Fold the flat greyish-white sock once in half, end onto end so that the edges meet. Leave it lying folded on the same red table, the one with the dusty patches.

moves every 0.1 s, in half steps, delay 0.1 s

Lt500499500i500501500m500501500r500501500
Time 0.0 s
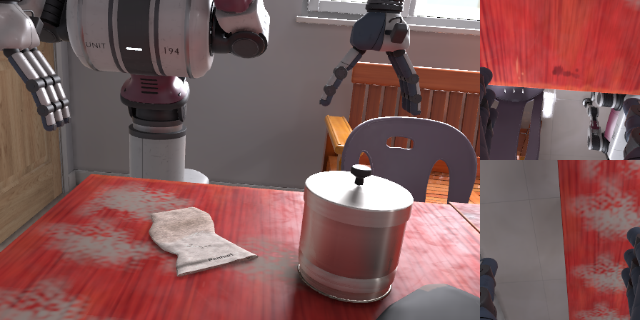C518 R414536397500600500600500495126t500425645i523574647m500574647r477574647e358457449 L553529436500600500400500505126t500576645i523426647m500426647r477426647e479446452

L489512502503504503500t500491500i500509500m500509500r500509500
L472532505507512507500t500488500i500512500m500512500r500512500
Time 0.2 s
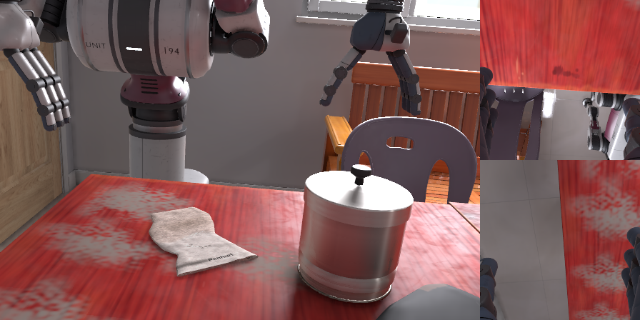C518 R414536397500600500600500495126t500425645i523574647m500574647r477574647e358457449 L554529436500600500400500505126t500575645i523426647m500426647r477426647e479446452

L450552503511518512500t500489500i500511500m500511500r500511500
L429564498514522517500t500491500i500511500m500511500r500511500
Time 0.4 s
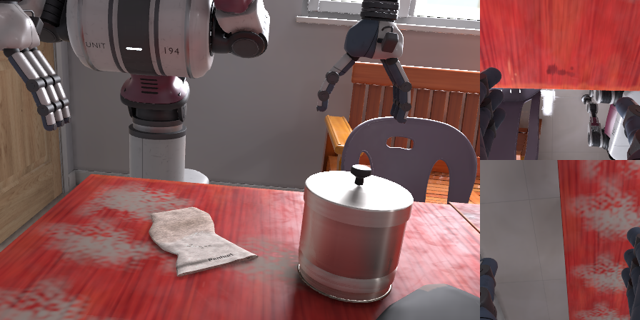C518 R414536397500600500600500495126t500425645i523574647m500574647r477574647e358457449 L549533436497600503401496510112t500566645i523436647m500436647r477436647e479447451

L415566491514524517500t500493500i500511500m500511500r500511500e493502501
L410562483509526516500t500494500i500511500m500511500r500511500e497486514
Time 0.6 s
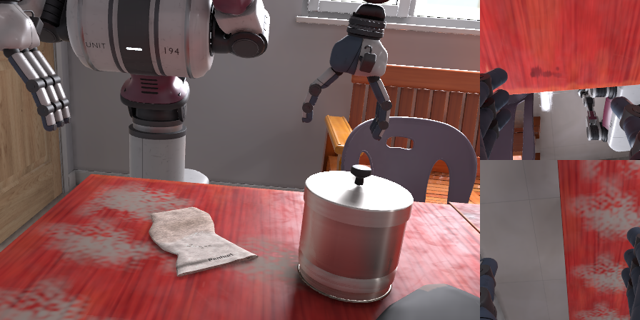C518 R414536397500600500600500495126t500425645i523574647m500574647r477574647e358457449 L541540436491599509402489518102t500562646i523442647m500442647r477442647e477449450

L407552474504528513500t500494500i500511500m500511500r500511500e498478521
L405544466501530510500t500493499i500510500m500510500r500510500e502476523
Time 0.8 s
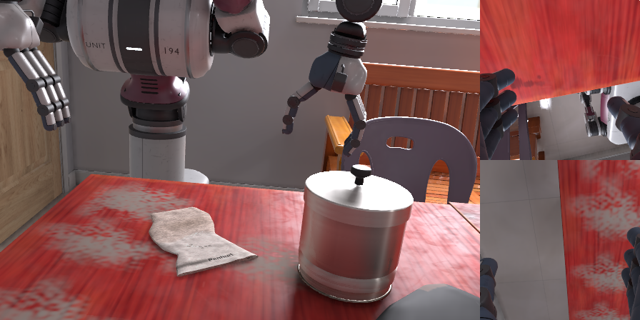C518 R414536397500600500600500495126t500425645i523574647m500574647r477574647e358457449 L534545434488598512404485525094t500559646i523447647m500447647r477447647e477448451

L404536456496532507500t500492499i500504500m500504500r500504500e499478523
L405532451493532504500t500491499i500504500m500504500r500504500e495484518
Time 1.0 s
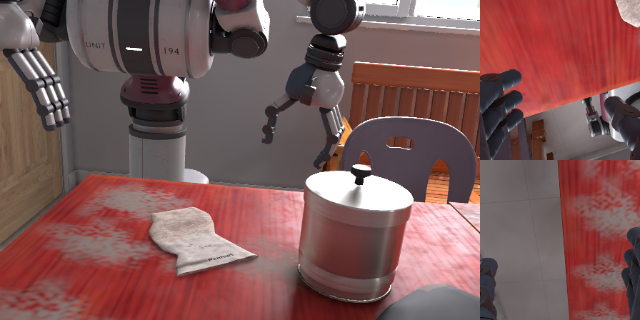C518 R414536397500600500600500495126t500425645i523574647m500574647r477574647e358457449 L524550431486598515408481535084t500556646i523454647m500454647r477454647e476446454

L407532447490532501500t500491500e495490513
L409532443489532500500t500494500i500506499m500506499r500506499e500496506
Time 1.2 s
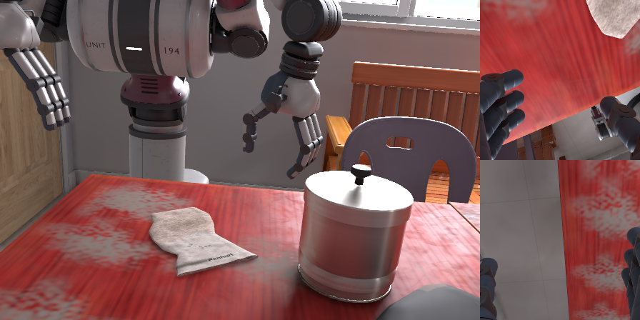C518 R414536397500600500600500495126t500425645i523574647m500574647r477574647e358457449 L511555425487598514415482549076t500550645i523456647m500456647r477456647e475444455

L411534440487532498500t500499500i500501500m500501500r500501500e504500499
L414538440487532498500t500499500i500501500m500501500r500501500e507506490
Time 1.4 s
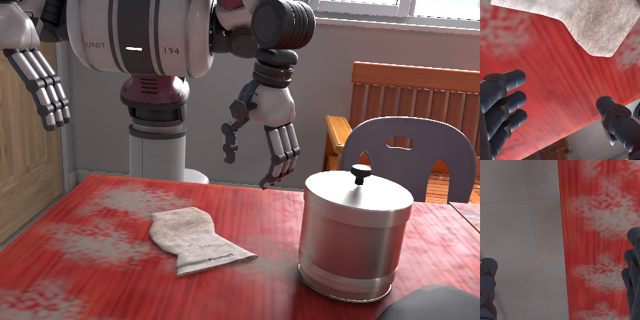C518 R414536397500600500600500495126t500425645i523574647m500574647r477574647e358457449 L502558419489599512421484560070t500546645i523459646m500459646r477459646e475444456

L423540444487530495500t500487499i500505500m500505500r500505500e511514482
L434540450489530494500t500497500i500499500m500499500r500499500e506516480
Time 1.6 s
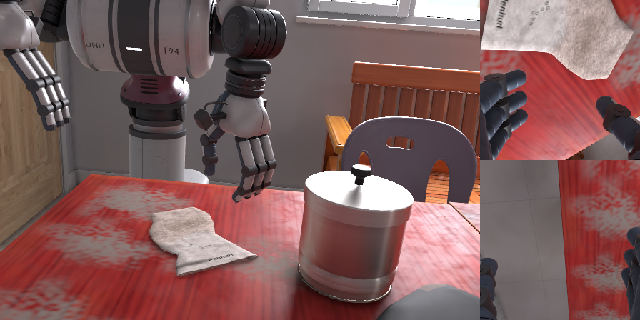C518 R414536397500600500600500495126t500425645i523574647m500574647r477574647e358457449 L493562412492599509429488569070t500546645i523459647m500459647r477459647e475444455

L446538457489528494500e504518480
L456536467489524494500e499520482
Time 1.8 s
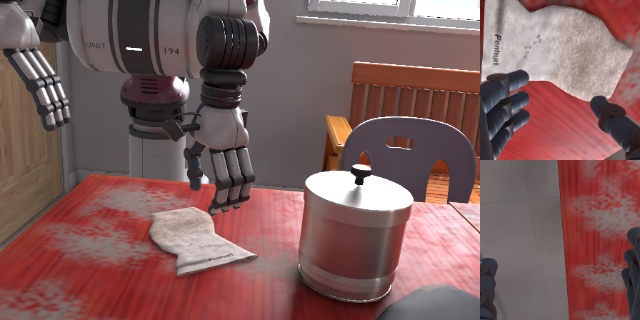C518 R414536397500600500600500495126t500425645i523574647m500574647r477574647e358457449 L486567407495600506437492577063t500541645i523460647m500460647r477460647e475447453

L467530476490522495500e499518484
L478524482493520496500e498514489
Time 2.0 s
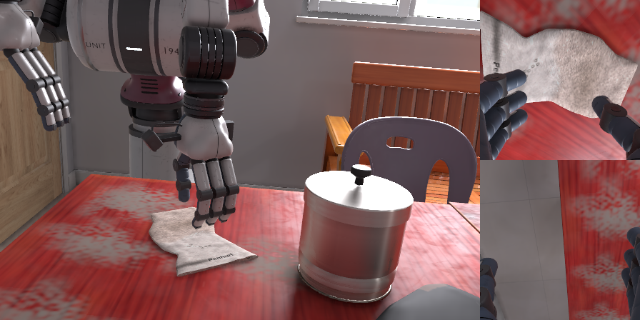C518 R414536397500600500600500495126t500425645i523574647m500574647r477574647e358457449 L483569405498600504442496581067t500543645i523458647m500458647r477458647e475449451

L488514490494514497500t500501500e500506494
L494506497
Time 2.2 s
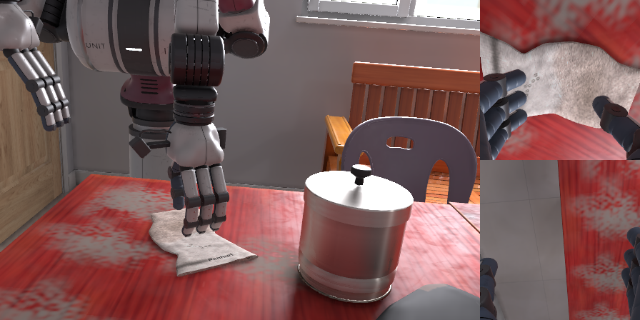C518 R414536397500600500600500495126t500425645i523574647m500574647r477574647e358457449 L480572402499600501448499585068t500543645i523458647m500458647r477458647e475450450

hold
hold
